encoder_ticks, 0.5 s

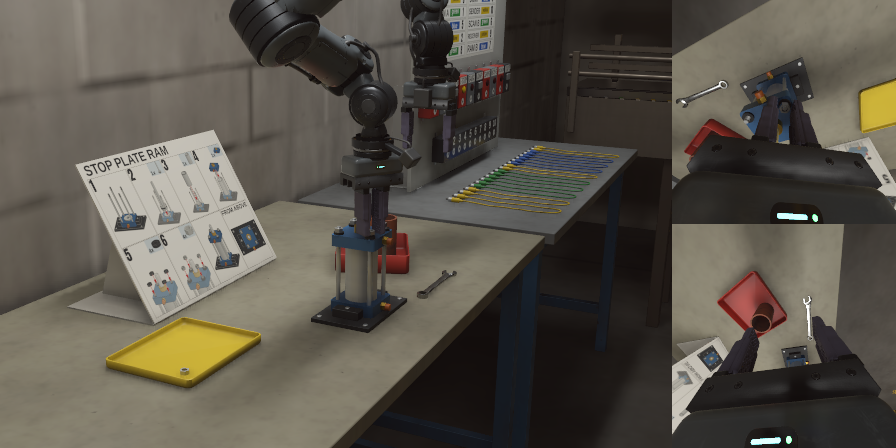R joints 82 63 -124 122 -56 -23 52, 304 -311 255, 0 0 -100, -100 0 0, 76. L joints 50 16 -98 97 -74 -41 135, 273 27 168, 0 0 -100, 54 84 0, 20. Torso joints 713. Base. Camera -312 1336 564, 43 -86 -26, -89 -45 1
2984,2765,642,3434,1415,1784,2645,76,2612,2231,933,3150,1204,1584,3584,20,713,0,0,2048

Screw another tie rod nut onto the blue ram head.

2983,2764,642,3433,1416,1783,2644,76,2556,2240,1005,3142,1164,1542,3964,8,713,0,0,2048
